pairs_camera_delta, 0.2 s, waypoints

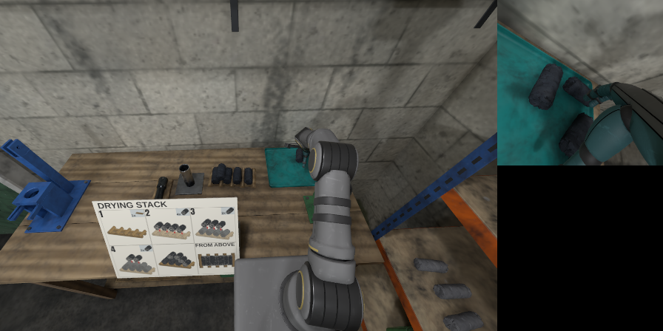R 282 -33 916, 13 74 66, 53 -61 59, 81, tips 13 -18 99, 18 96 100, 3 97 101. Base. Head -3 50. Camera 761, 0 -64 -77

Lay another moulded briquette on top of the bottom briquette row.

position x=+56 y=+2 z=+18 rotation rx=-1.7 ry=+7.8 rz=-1.7 thumb thumb_x=+0 thumb_y=+0 thumb_z=+0 index index_x=+0 index_y=+1 index_z=+0 middle middle_x=+0 middle_y=+0 middle_z=-1 | base forward=+0 left=+0 turn_left=+0.0 | head pan=+0.1 tilt=+0.0
